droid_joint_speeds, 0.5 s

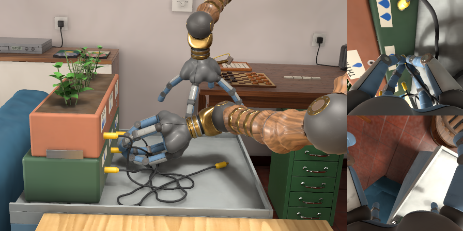R joints 34 88 -114 106 80 -80 -5, 603 -166 86, -4 -22 -97, 17 96 -22, 195, tips 0 -136 159, 137 0 162, 0 138 162, -139 0 162. L joints 53 51 -116 103 -27 -70 140, 773 176 52, 93 14 -35, -14 -74 -66, 8, tips 0 16 179, 12 2 177, -1 -11 177, -11 4 173. Torso joints 361. Camera 494 1308 510, 13 -95 -30, -99 -14 3

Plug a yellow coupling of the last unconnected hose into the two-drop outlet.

[0.01, 0.01, 0.00, 0.03, -0.01, 0.00, 0.02, 0.00, 0.000, 0.000, 0.000, 0.000, 0.000, 0.000, 0.000, 0.000, 0.000, 0.000, 0.000, 0.000, 0.09, -0.03, -0.10, 0.15, -0.06, -0.10, -0.02, 0.82, 0.000, 0.015, 0.000, 0.015, 0.000, 0.001, 0.000, -0.016, 0.002, -0.015, 0.000, 0.003, 0.001]
